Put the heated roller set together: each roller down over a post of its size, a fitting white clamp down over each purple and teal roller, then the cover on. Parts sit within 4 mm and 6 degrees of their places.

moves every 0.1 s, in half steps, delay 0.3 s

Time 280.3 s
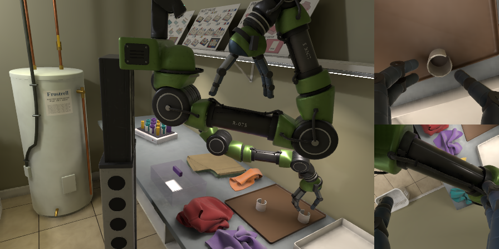C518 R534525409500600500599500514126t500425646i512574647m488574647e579549401 L637662483500600501600500505052t500535645i512466646m488466646e540603516

hold
hold
L498498504
L498498506
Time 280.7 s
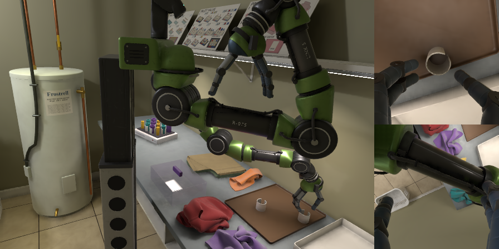C518 R533525409500600500599500515126t500425646i512574647m488574647e579549401 L638662482500600500600500506052t500535645i512466646m488466646e540603515

hold
hold
hold
L500512504
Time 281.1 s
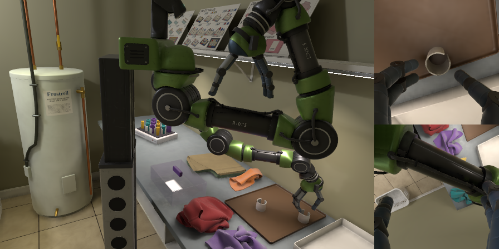C518 R533525409500600500599500514126t500425646i512574647m488574647e579549401 L638662483500600500600500506052t500535645i512466646m488466646e540603516

L502526506
L502536506500500502500
L500536504
L498528504
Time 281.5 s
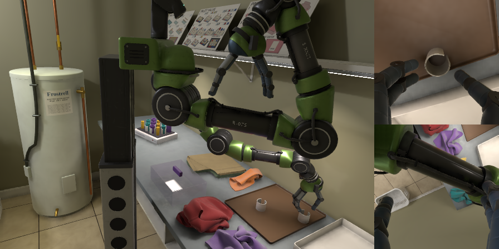C518 R533525409500600500599500515126t500425646i512574647m488574647e579549401 L638663483500600500600500506052t500535645i512466646m488466646e540603516

L496518502t500496500i500504500m500504500
L498506502t500495500i500505500m500505500
L496502502t500495500
Lt500495500i500505500m500505500
